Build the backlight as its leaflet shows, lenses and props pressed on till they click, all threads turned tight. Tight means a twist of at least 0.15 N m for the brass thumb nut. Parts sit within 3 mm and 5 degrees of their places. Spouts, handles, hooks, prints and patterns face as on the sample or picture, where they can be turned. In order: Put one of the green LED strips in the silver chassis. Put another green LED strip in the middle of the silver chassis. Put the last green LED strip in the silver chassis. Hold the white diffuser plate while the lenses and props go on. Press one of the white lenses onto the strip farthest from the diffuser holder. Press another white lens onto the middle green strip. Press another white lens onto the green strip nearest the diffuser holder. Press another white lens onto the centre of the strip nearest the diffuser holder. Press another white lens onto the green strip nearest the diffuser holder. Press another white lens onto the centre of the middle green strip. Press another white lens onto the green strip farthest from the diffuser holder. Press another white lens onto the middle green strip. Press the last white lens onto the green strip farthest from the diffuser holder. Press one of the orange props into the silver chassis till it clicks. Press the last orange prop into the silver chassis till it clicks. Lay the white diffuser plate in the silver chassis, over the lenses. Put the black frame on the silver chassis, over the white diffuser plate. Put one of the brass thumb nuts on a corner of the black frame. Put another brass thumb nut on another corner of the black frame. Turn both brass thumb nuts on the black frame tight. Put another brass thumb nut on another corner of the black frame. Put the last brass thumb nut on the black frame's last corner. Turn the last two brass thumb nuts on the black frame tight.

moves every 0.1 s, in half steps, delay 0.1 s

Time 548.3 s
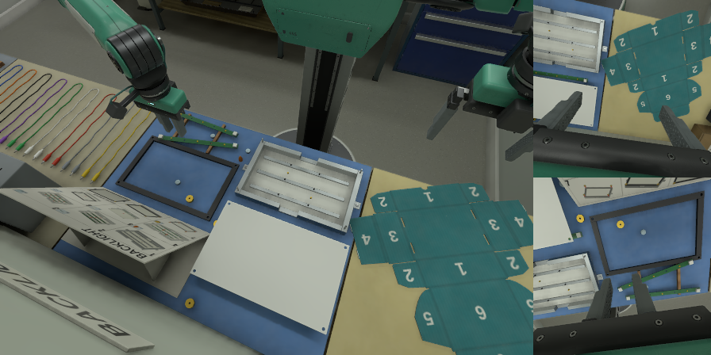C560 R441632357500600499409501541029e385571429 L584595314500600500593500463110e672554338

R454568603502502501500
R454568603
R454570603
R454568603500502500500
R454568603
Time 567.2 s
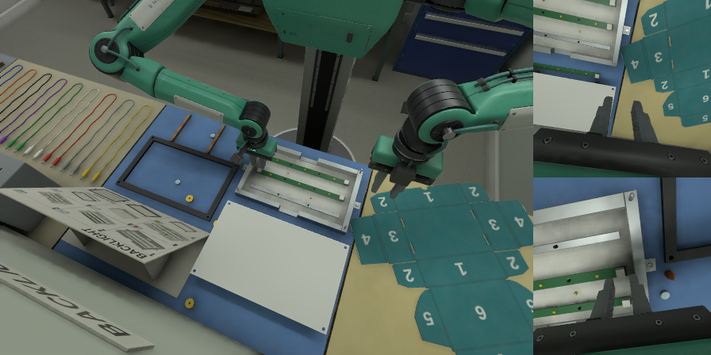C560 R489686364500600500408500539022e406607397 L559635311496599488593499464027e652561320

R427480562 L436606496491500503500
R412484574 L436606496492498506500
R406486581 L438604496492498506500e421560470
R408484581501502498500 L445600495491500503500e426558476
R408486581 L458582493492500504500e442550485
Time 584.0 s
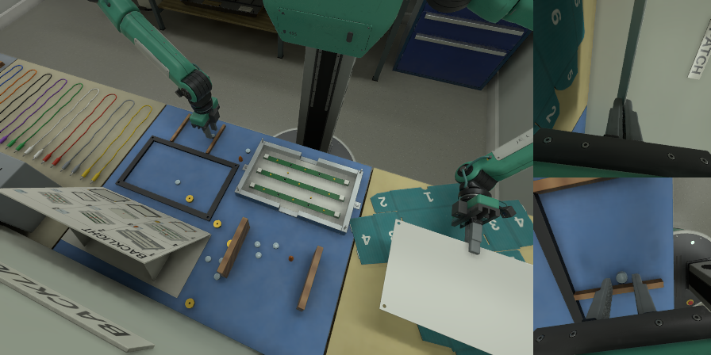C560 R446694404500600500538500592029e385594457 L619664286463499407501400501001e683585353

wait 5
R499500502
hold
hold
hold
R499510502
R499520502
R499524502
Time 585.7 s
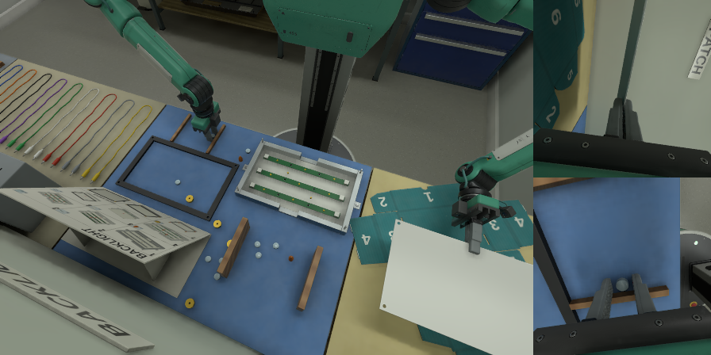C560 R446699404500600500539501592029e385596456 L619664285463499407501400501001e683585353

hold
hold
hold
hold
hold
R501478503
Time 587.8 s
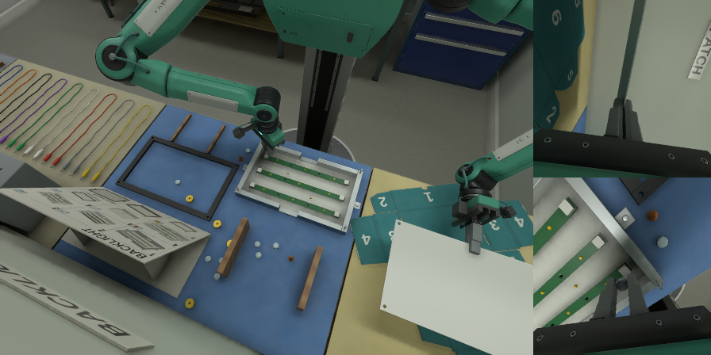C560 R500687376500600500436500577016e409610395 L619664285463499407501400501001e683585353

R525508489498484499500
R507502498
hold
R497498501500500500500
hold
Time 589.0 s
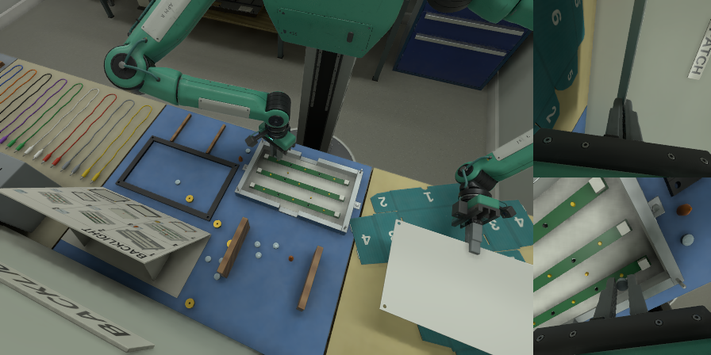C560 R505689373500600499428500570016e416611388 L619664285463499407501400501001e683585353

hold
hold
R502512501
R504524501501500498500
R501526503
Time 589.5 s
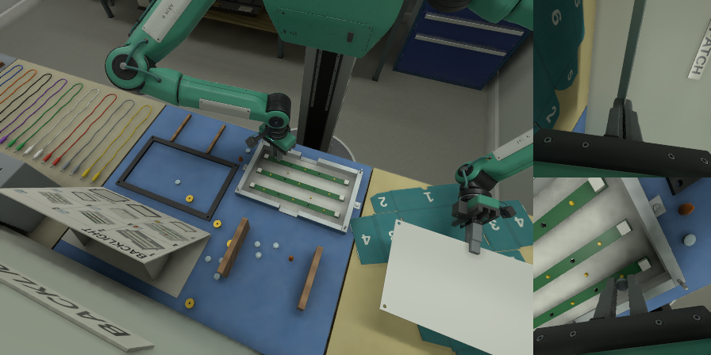C560 R505691373500600499428500570016e416611388 L619664285463499407501400501001e683585353

R499520502
R499514502
R499512502
R499510502
R499510502
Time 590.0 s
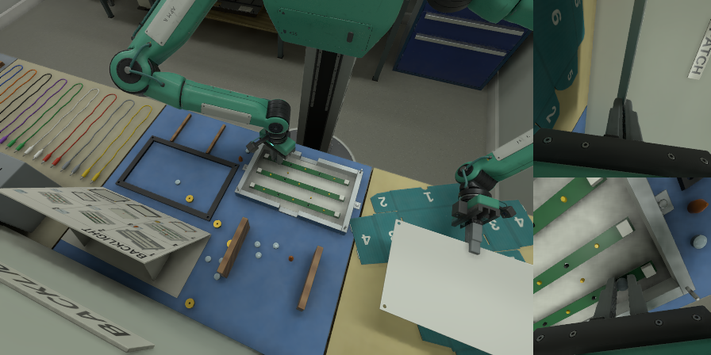C560 R505695373501600500428501570016e417614389 L619664285463499407501400501001e683585353

R499516502
R499520502
hold
hold
R499508502
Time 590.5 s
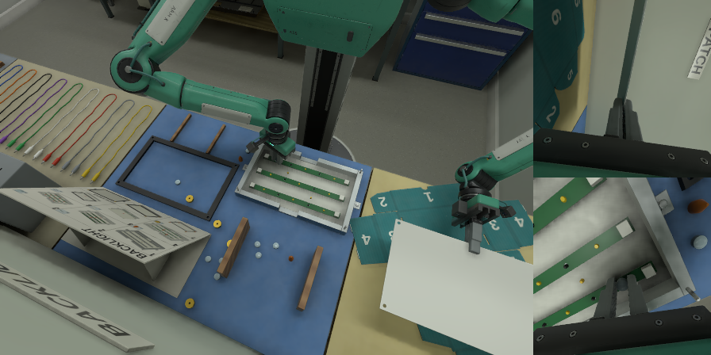C560 R505696373500600500428500570016e417614389 L619664286463499407501400501001e683585352

R499498502
R501496503
hold
hold
hold
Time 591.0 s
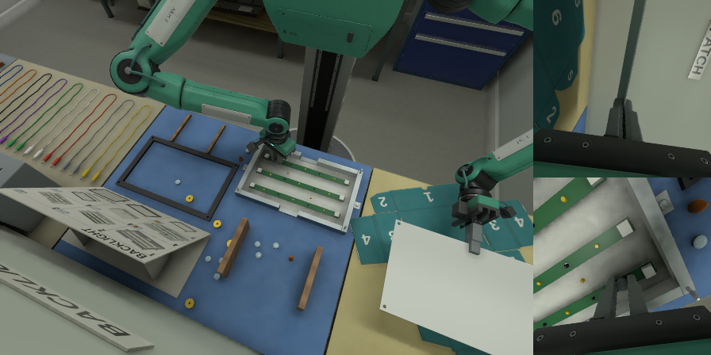C560 R505695373500600500428500570016e417614389 L619664285463499407501400501001e683585353

R499498502500500500510
R499498502500500500507
hold
hold
R497496503500500500506
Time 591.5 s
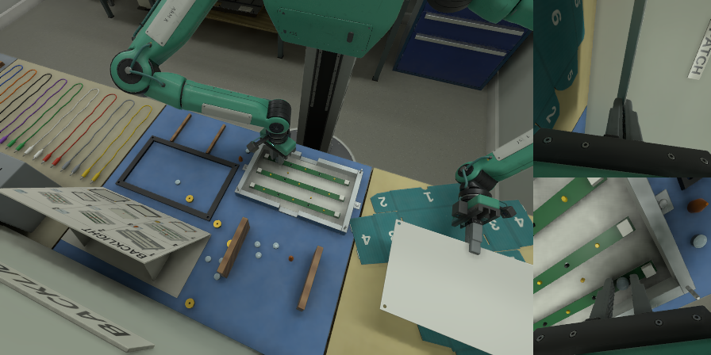C560 R505695373500600500428500570023e417614388 L619664285463499407501400501001e683585353

R494478504500502500500
R487458506500510500500
R465446518498528499500
R439444532500546500500
R417440540500560500500
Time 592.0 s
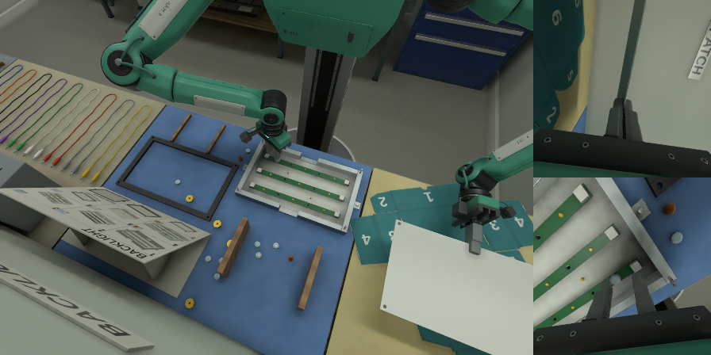C560 R500687376500600499439501579029e413611391 L619664285463499407501400501001e683585353

R410440544500566500500
R420458539500560500500
R437484532500548500500
R462518519500530500500
R484542510500514500500
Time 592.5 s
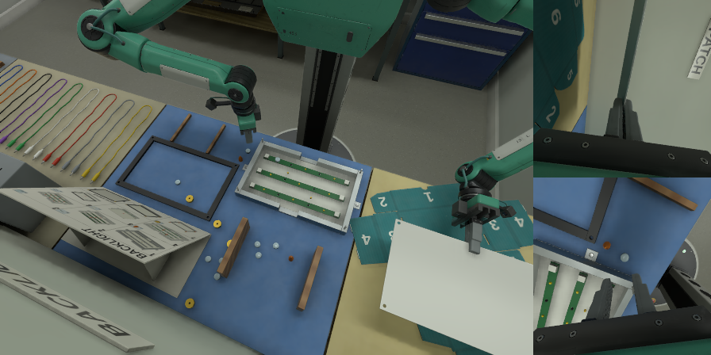C560 R481677385501600499484501599029e395604414 L619664286463499407501400501001e683585353

R494554504e507520504
R497556501e509520499
R499554502
R501548504
R499528504
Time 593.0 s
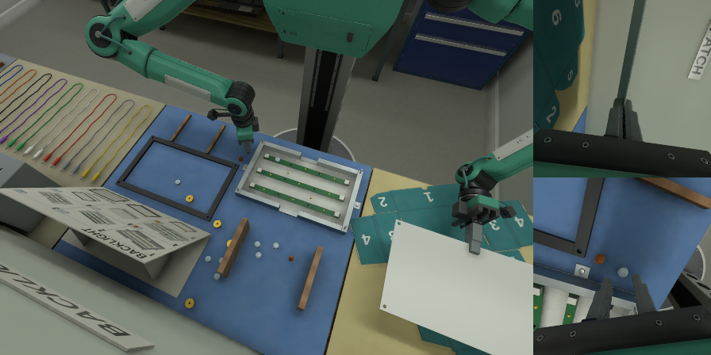C560 R480691385500600500488500599029e396609418 L619664285463499407501400501001e683585353

R499510502
hold
hold
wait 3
R499496502
hold
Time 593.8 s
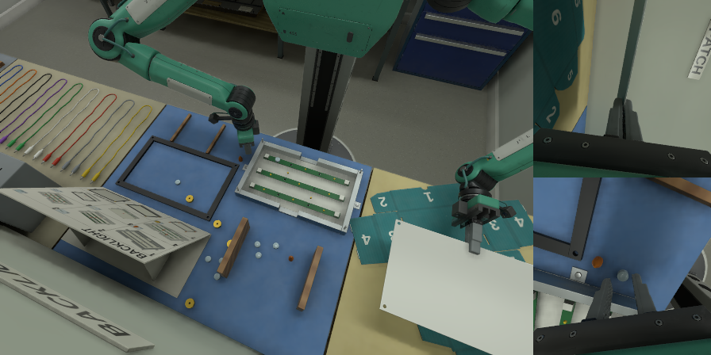C560 R480693385500600500488500599029e397611418 L619664285463499407501400501001e683585353

hold
hold
R497512503
R494522504
R496526505
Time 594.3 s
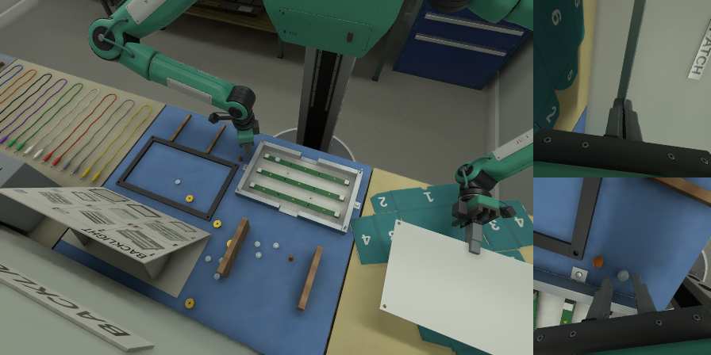C560 R480694385500600500488501599029e397611418 L619664285463499407501400501001e683585353

R499522504
hold
R499504502
hold
R499500502500500500471
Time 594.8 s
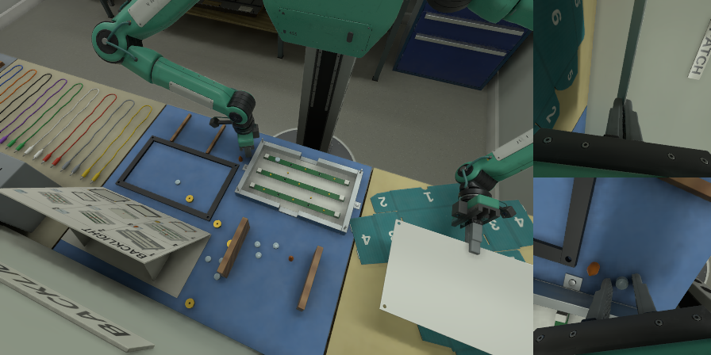C560 R479699386500600500488500599029e398613419 L619664285463499407501400501001e683585353

R499498502
hold
hold
hold
hold
R499478502
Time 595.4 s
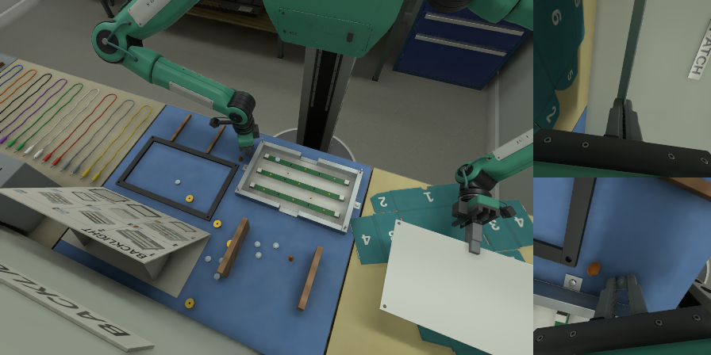C560 R479699386500600500488500599016e398613419 L619664285463499407501400501001e683585353

R499456502
R500446500500498500500
R503450497500492500500
R514464484500476500500e506478462
R528478467500460500500
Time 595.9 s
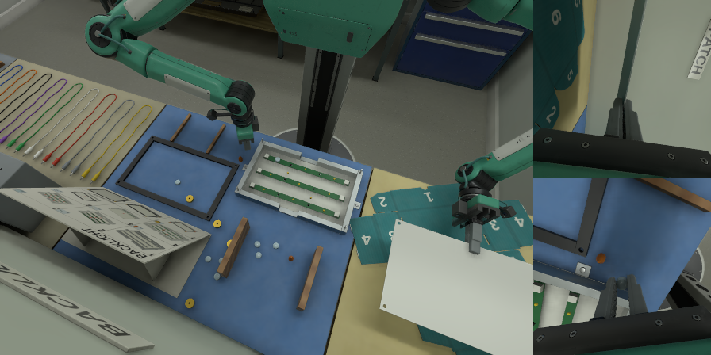C560 R480688385500600500483501599016e396609418 L619664286463499407501400501001e683585353

R537492453499446502500
R543498447500436500500
R545500445500432500500
R545500445498432499500
R543500445498432499500
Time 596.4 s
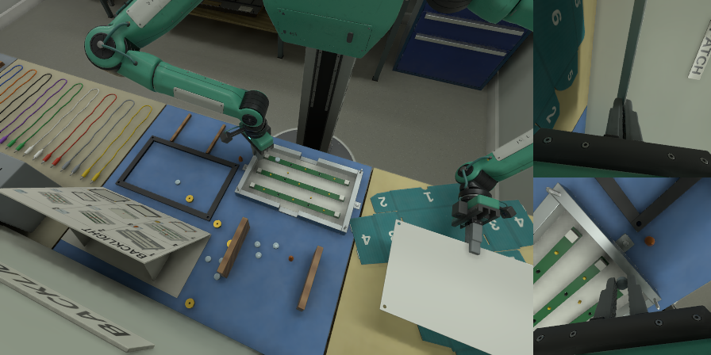C560 R491686371500600500435500576016e404606399 L619664285463499407501400501001e683585353

R540502448500436500500
R533506458500450500500
R521512473498466499500
R510508489498482499500
hold
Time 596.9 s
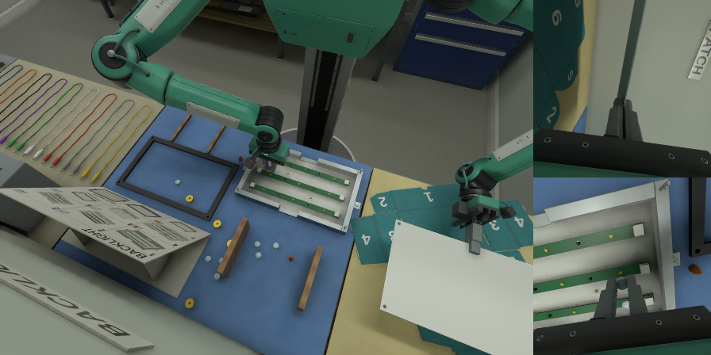C560 R499688360500600499408500540016e414603385 L619664285463499407501400501001e683585353

hold
hold
R500514500
R500528500502500501500
R499528502
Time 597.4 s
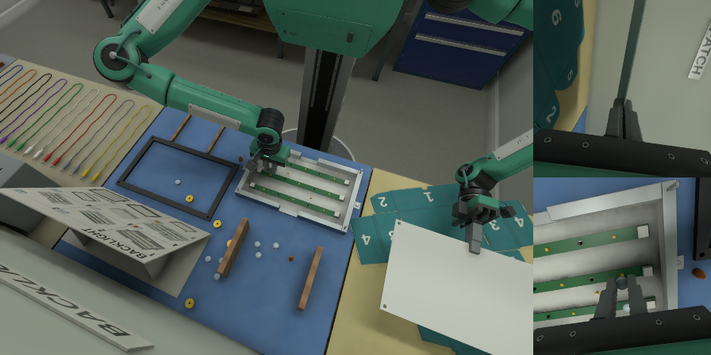C560 R500691360500600499408500539016e415603384 L619664285463499407501400501001e683585353

R499520502
R499516502
R499512502
R499510502e503500497
R499512502
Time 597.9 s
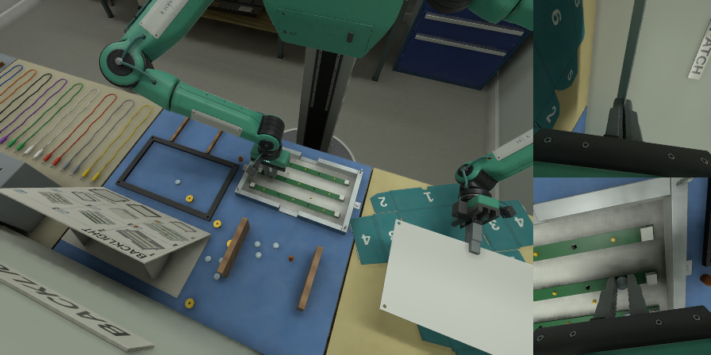C560 R500695360500600500408500539016e417606384 L619664285463499407501400501001e683585353

R499516502
R499520504
R499520502
R499518502
R499508502
R499500504
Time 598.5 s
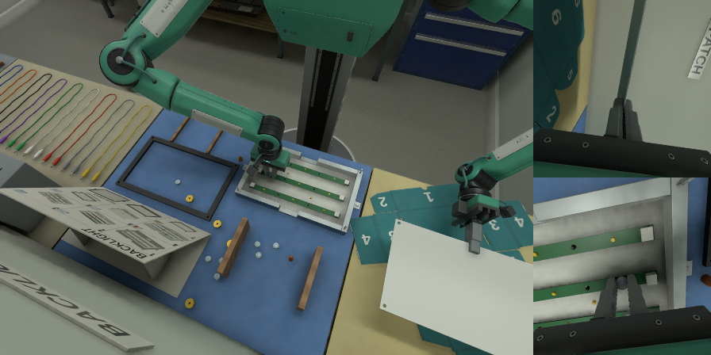C560 R499696360500600500408500539016e417606384 L619664286463499407501400501001e683585352

R499498504
hold
R499496502
hold
R499498502
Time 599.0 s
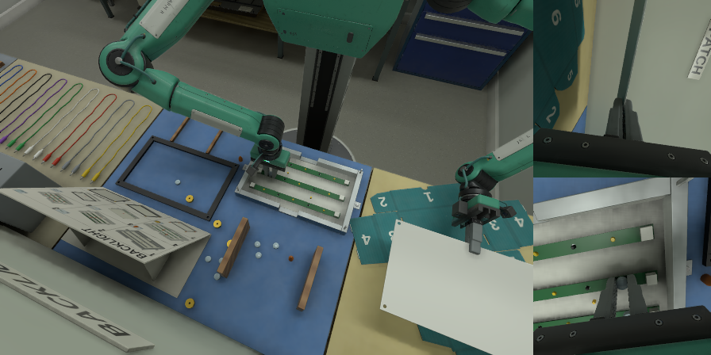C560 R500695360500600500408500539016e417606384 L619664285463499407501400501001e683585353

hold
R499500502500500500510
R499498502500500500508
R499494502500500500503
R497478497
R495460484
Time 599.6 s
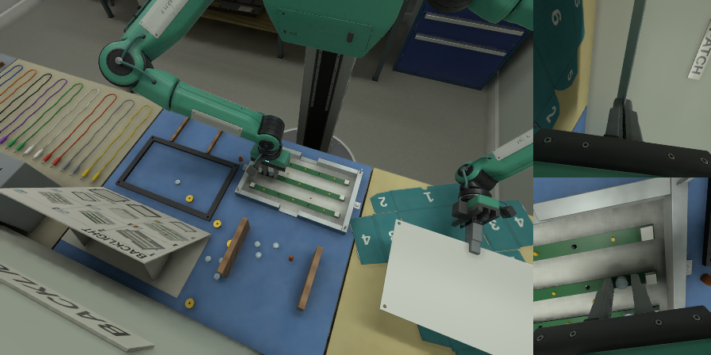C560 R500695360500600500408500539029e417606384 L619664285463499407501400501001e683585353

R490458455
R485462424
R481464397
R479462384
R478460381498500499500
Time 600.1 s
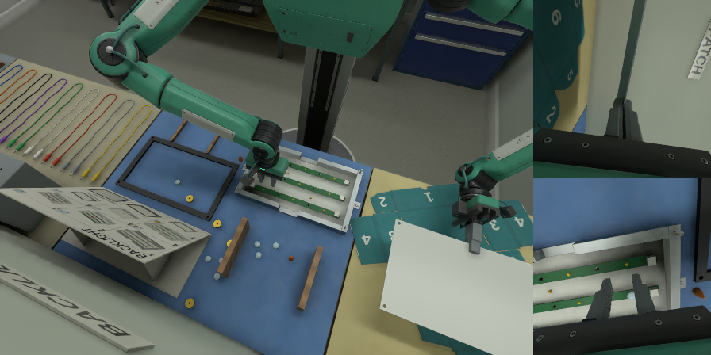C560 R497685344500600500408500539029e417598380 L619664285463499407501400501001e683585353

R478458381
R477460383
R479464386
R481480403
R485502425
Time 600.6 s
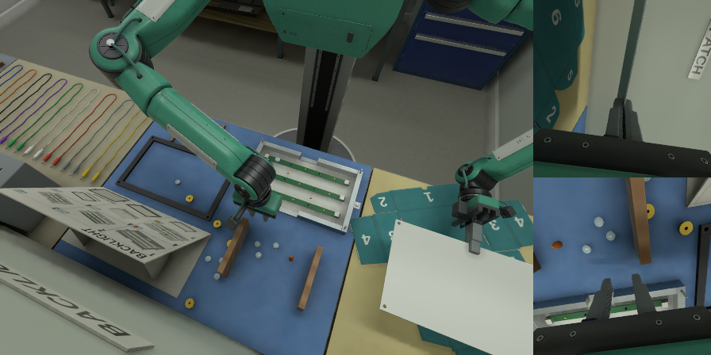C560 R491676313500600500408500539029e425592372 L619664285463499407501400501001e683585353

R489528456
R495546484
R498556499
R499556502
R499552502
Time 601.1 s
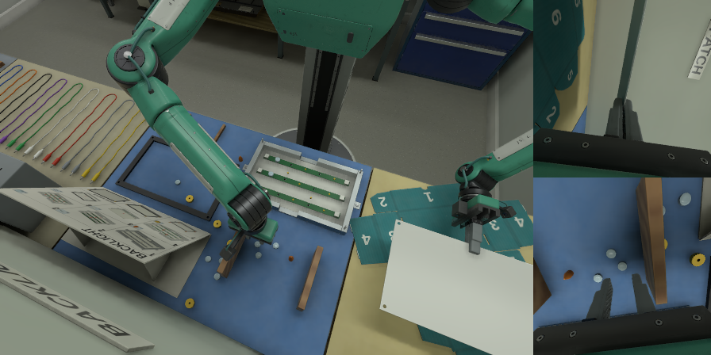C560 R489683302500600500408500539029e432597369 L619664285463499407501400501001e683585353

R499548504
R501530504
hold
hold
hold
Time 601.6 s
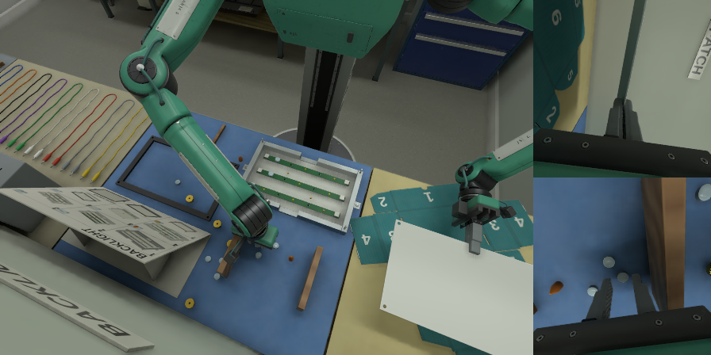C560 R489693302500600500408500539029e435602369 L619664285463499407501400501001e683585353

R497508503
R497518503
R497522503
R499518502
R499510502
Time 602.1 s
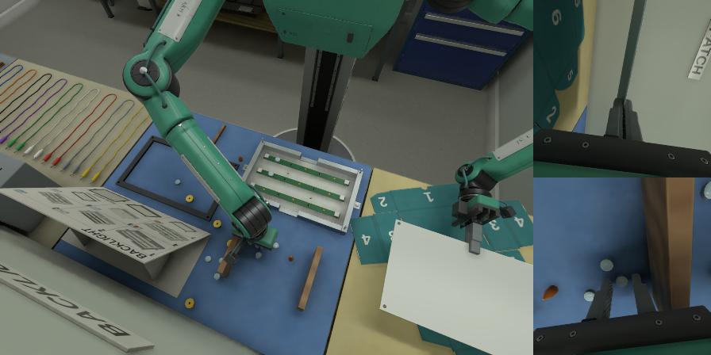C560 R489697302500600500408500539029e435604369 L619664285463499407501400501001e683585353

R499502502
hold
R499498502500500500471
hold
hold
hold
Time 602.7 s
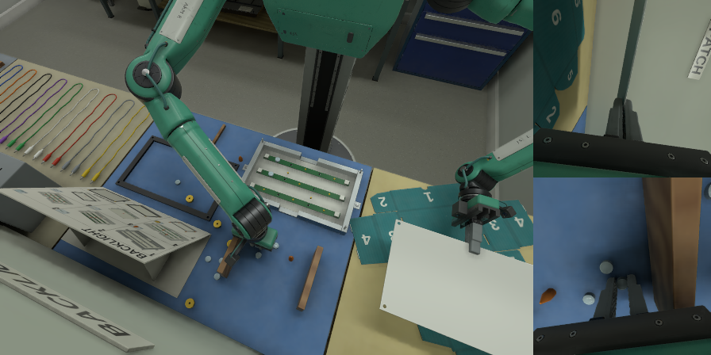C560 R489698302500600500408500539016e436605369 L619664285463499407501400501001e683585353

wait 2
R499478504
R500458506
R500452519
R501462540
R505474569
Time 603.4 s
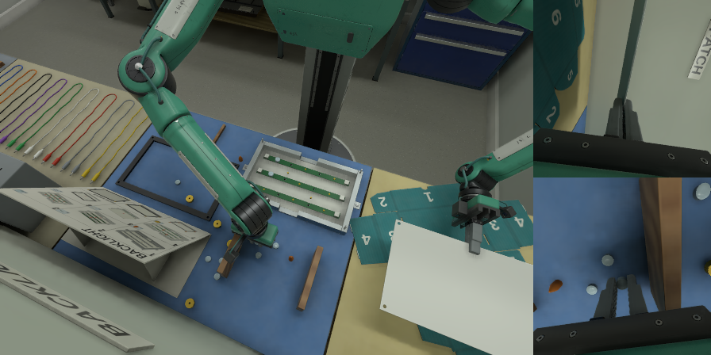C560 R489692303500600499408500539015e433601370 L619664285463499407501400501001e683585353

R509486595501500498500
R511492613
R512492618
R510492617
R511492609e468496527
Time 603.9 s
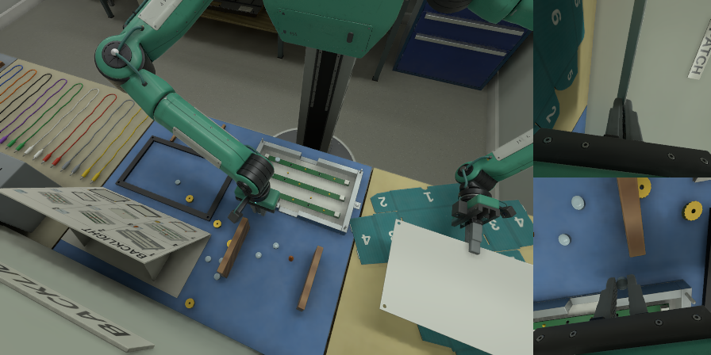C560 R491688327501600499408501539015e420598378 L619664286463499407501400501001e683585353

R509500587e479500520
R506506559e489508513
R502508532e496508507
Re499504502
hold
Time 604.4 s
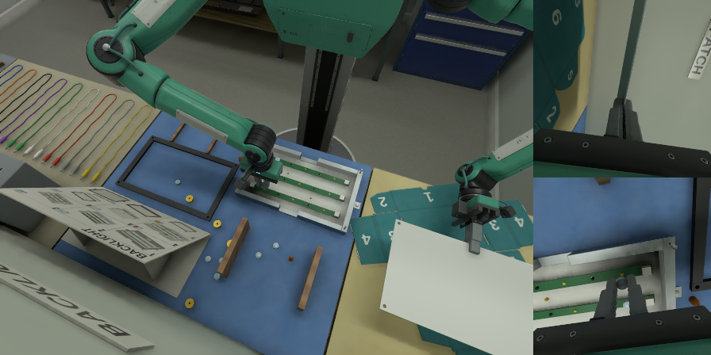C560 R493688346501600500408501539015e415599383 L619664285463499407501400501001e683585353

hold
R500514500
R500528500
R500530500
R500522500
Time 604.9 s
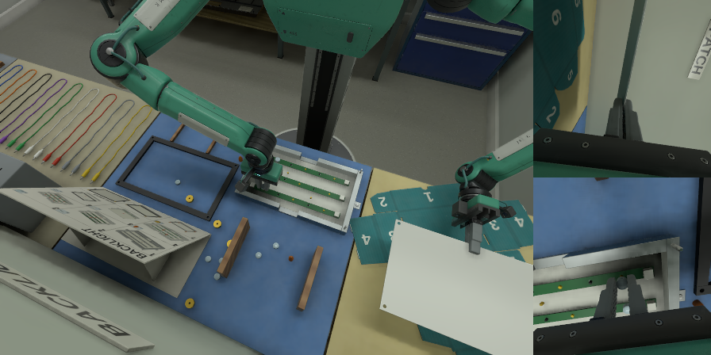C560 R494692346501600500408501539015e415601383 L619664285463499407501400501001e683585353

R499516502497500501500
R499512504
R499510502
R499514502
R499518502
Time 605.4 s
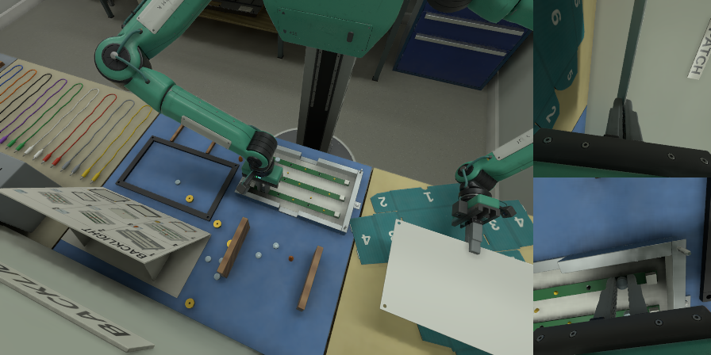C560 R494695345500600499408500539015e417603383 L619664286463499407501400501001e683585353

R499522502
hold
hold
R499508504
R499498504
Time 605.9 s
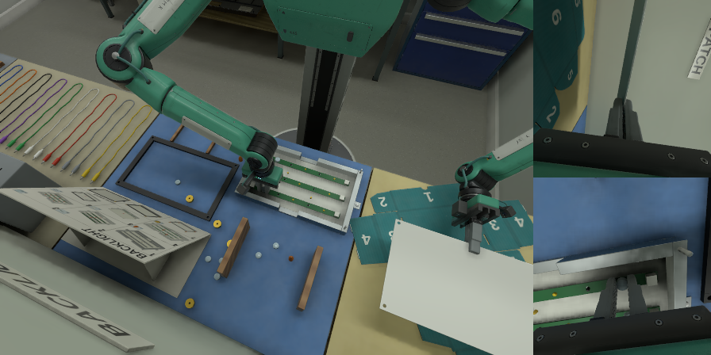C560 R494696345500600499408500539016e417603383 L619664286463499407501400501001e683585352

R499496504
hold
hold
hold
hold
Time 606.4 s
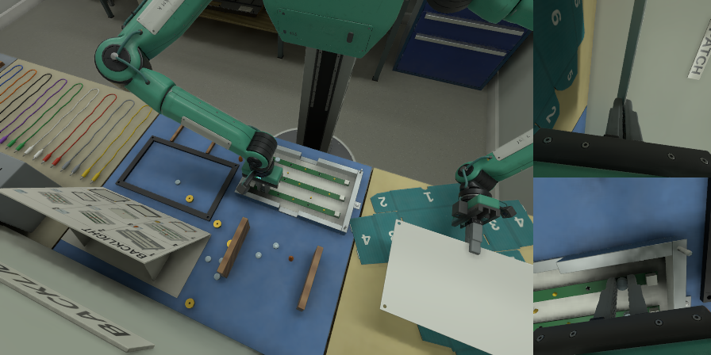C560 R494695346500600499408500539015e417603383 L619664285463499407501400501001e683585353

R499498502501498498510
R499498502500500500508
R499498502500500500500
hold
R499494502
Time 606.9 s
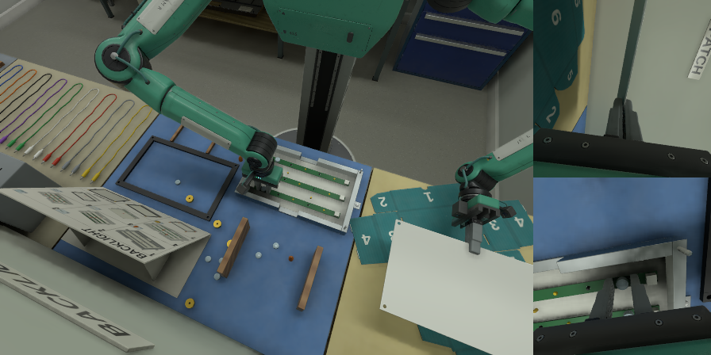C560 R494695346500600499408501539023e417603383 L619664285463499407501400501001e683585353

R499476502
R499460497500500500506
R502458480
R510466457
R517480423
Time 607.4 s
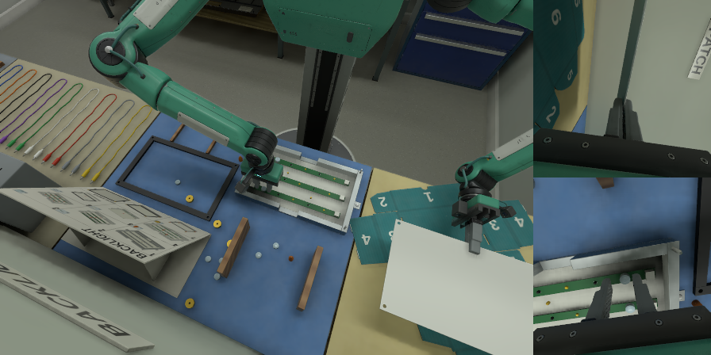C560 R494688343500600499408501539029e416599382 L619664286463499407501400501001e683585353

R520494399
R524500384
R523500379
R524500382
R523504392
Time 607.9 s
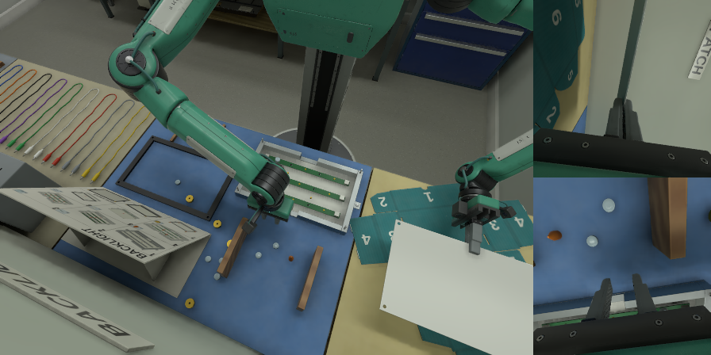C560 R500687314500600500408500539029e430599371 L619664285463499407501400500001e683585353

R516524427
R506540464
R499532489
hold
hold
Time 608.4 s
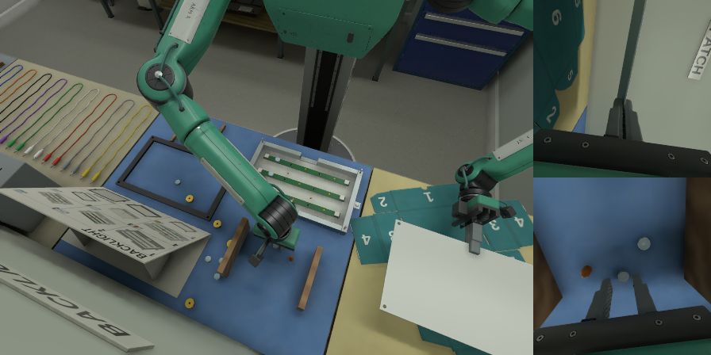C560 R503693300500600500408500539029e444603365 L619664285463499407501400501001e683585353

hold
R497510503
R494520504
R496524505
R497520501
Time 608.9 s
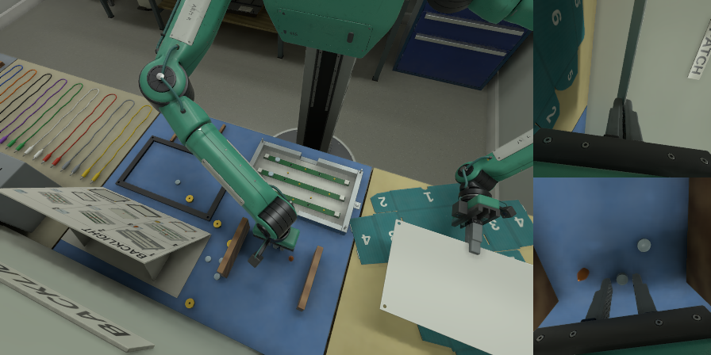C560 R502696301500600500408500539029e444605365 L619664285463499407501400501001e683585353

R499512502
hold
hold
R499498504500500500471
hold
R499498502
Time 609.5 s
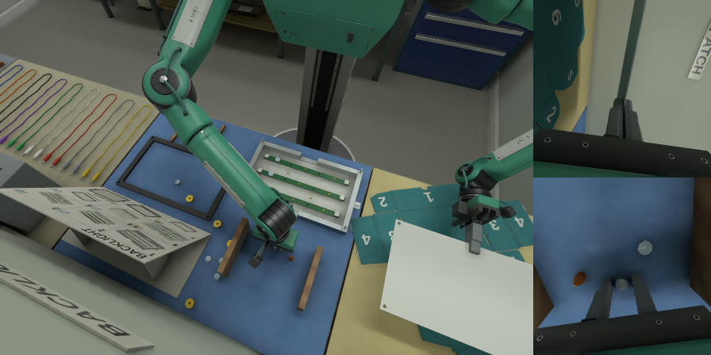C560 R502698301500600500408500539026e445606365 L619664285463499407501400501001e683585353

hold
hold
hold
R502478507
R505462516
R514462540
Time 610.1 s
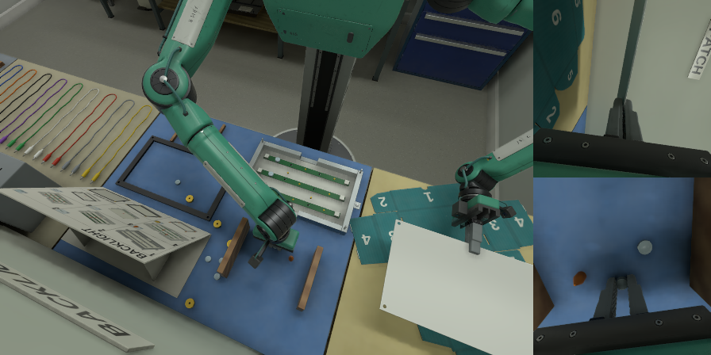C560 R502697301500600500408500539016e445606365 L619664285463499407501400501001e683585353

R524474569
R534478593
R539478605
R541478606
R537482599
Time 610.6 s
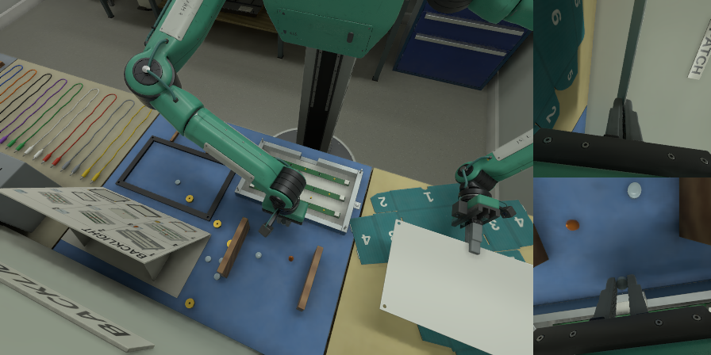C560 R510690319500600499408501538016e437602368 L619664285463499407501400501001e683585353

R529492579
R520502555
R509502530
R503500511500502500500
hold
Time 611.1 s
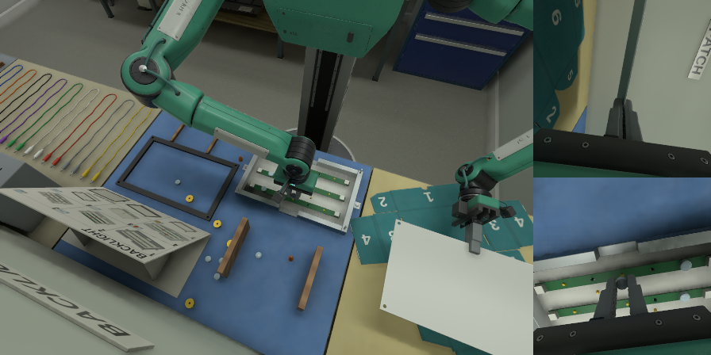C560 R517688336500600499408500538016e435602369 L619664285463499407501400501001e683585353

hold
R501514503501498498500
R501528503
R501530503
R501522503
